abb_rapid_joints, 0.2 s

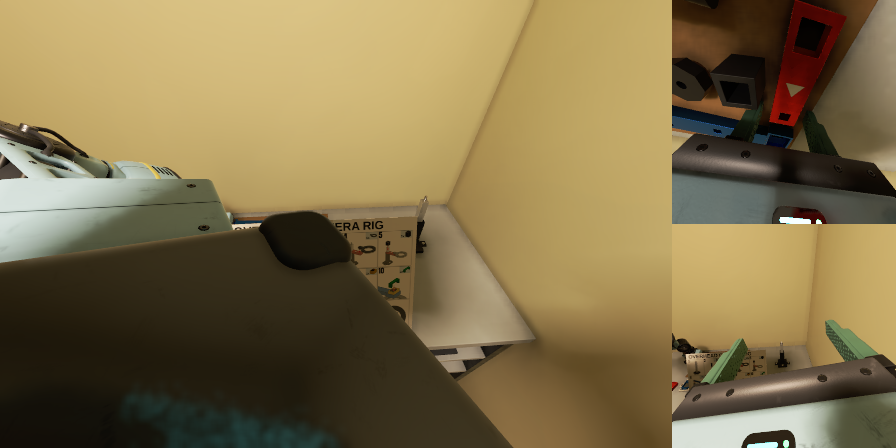R joints 88 33 -22 137 -111 69 22, 379 -63 1372, 52 85 -7, 84 -50 20, 110. L joints 89 121 -121 96 -100 29 -135, 80 736 823, 14 25 -96, -88 47 0, 56. Torso joints 474. Base. Head 57 43. Camera 112 70 1399, 39 61 -69, 84 -54 0
T_ROB_R: MoveAbsJ [87.7,33.3,-22.2,137.4,-110.5,69.5,22.4], vmax, fine, tool0;
T_ROB_R: g_MoveTo 110.0;
T_ROB_L: MoveAbsJ [88.6,121.5,-121.4,96.3,-100.0,28.8,-135.3], vmax, fine, tool0;
T_ROB_L: g_MoveTo 56.4;
Set_torso [473.7];
Set_base [0.0,0.0,0.0];
Set_head [57.4,43.3];

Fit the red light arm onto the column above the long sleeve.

T_ROB_L: MoveAbsJ [88.6,121.5,-121.4,96.2,-99.8,28.7,-135.5], vmax, fine, tool0;
T_ROB_L: g_MoveTo 18.5;
Set_base [-0.2,0.0,0.0];
Set_head [57.3,43.3];
